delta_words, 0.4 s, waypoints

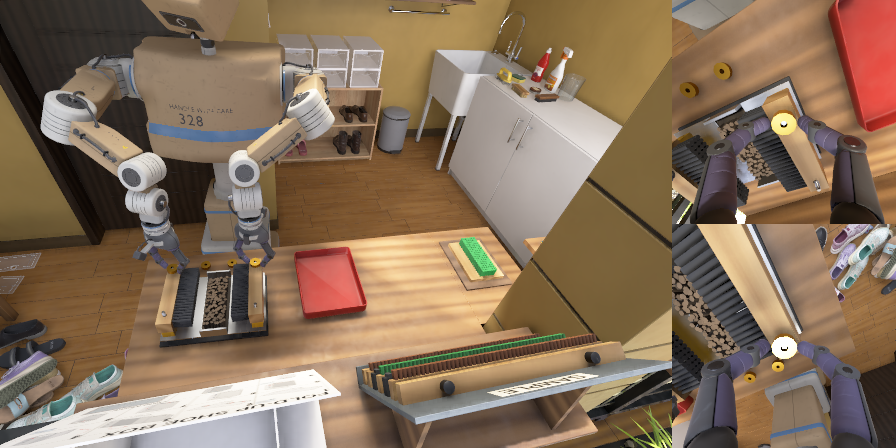R -390 770 621, 0 100 0, -95 0 33, 32, tips 0 -25 146, 0 24 147. L -170 770 658, 0 100 0, 98 -1 -22, 32, tips 0 24 146, 0 -24 146. Base. Camera 1689, 6 68 73, 100 -8 0

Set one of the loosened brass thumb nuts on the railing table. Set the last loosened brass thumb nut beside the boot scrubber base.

R near 1 cw 56 open 1t500500500i500501500 L right 0 cw 56 open 1t500500500i500500500 B500500500
